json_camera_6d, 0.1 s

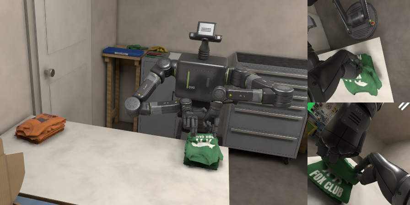R 202 164 1591, -4 93 -36, 12 -36 -93, 2, tips 13 33 124, 25 48 125, 8 52 128, -10 43 56, -22 42 51. L 310 172 1594, -4 93 -36, 28 -34 -90, 0, tips 17 -43 124, 24 -58 125, 1 -52 124, -10 -43 56, -22 -42 51. Base. Camera 1590, 7 -93 -37
{"right": {"position": [0.202, 0.164, 1.591], "rotation": [0.992, 0.080, 0.097, 0.119, -0.355, -0.927], "gripper": 0.002, "thumb": [0.013, 0.033, 0.124], "index": [0.025, 0.048, 0.125], "middle": [0.008, 0.052, 0.128], "ring": [-0.010, 0.043, 0.056], "little": [-0.022, 0.042, 0.051]}, "left": {"position": [0.310, 0.172, 1.594], "rotation": [0.960, 0.140, 0.242, 0.276, -0.338, -0.900], "gripper": 0.000, "thumb": [0.017, -0.043, 0.124], "index": [0.024, -0.058, 0.125], "middle": [0.001, -0.052, 0.124], "ring": [-0.010, -0.043, 0.056], "little": [-0.022, -0.042, 0.051]}, "base": [0.000, 0.000, 0.000]}

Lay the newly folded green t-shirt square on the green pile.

{"right": {"position": [0.202, 0.168, 1.607], "rotation": [0.992, 0.080, 0.095, 0.119, -0.380, -0.917], "gripper": 0.000, "thumb": [0.020, 0.068, 0.108], "index": [0.017, 0.031, 0.116], "middle": [0.003, 0.030, 0.115], "ring": [-0.010, 0.043, 0.056], "little": [-0.021, 0.042, 0.051]}, "left": {"position": [0.311, 0.175, 1.610], "rotation": [0.960, 0.144, 0.239, 0.276, -0.362, -0.890], "gripper": 0.000, "thumb": [0.020, -0.074, 0.107], "index": [0.021, -0.043, 0.118], "middle": [0.005, -0.040, 0.117], "ring": [-0.010, -0.043, 0.056], "little": [-0.022, -0.042, 0.051]}, "base": [0.000, 0.000, 0.000]}
